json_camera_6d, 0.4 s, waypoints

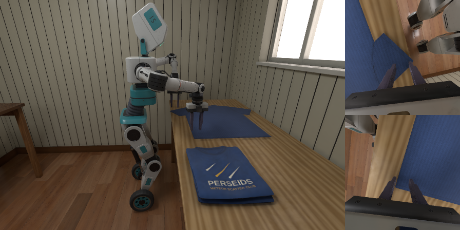R 149 83 1084, 0 94 35, 98 -7 19, 45. L 20 -81 1520, 0 94 35, -100 -2 6, 45. Base. Camera 507, 0 -94 -35
{"right": {"position": [0.149, 0.083, 1.084], "rotation": [-0.197, -0.344, 0.918, 0.980, -0.065, 0.186], "gripper": 0.045}, "left": {"position": [0.020, -0.081, 1.520], "rotation": [-0.061, 0.351, -0.935, -0.998, -0.024, 0.056], "gripper": 0.045}, "base": [0.000, 0.000, 0.000]}

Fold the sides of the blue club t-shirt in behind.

{"right": {"position": [0.156, 0.112, 1.078], "rotation": [-0.062, -0.351, 0.934, 0.998, -0.017, 0.060], "gripper": 0.042}, "left": {"position": [0.011, -0.054, 1.525], "rotation": [0.051, 0.352, -0.935, -0.999, 0.013, -0.049], "gripper": 0.042}, "base": [0.000, 0.000, 0.000]}
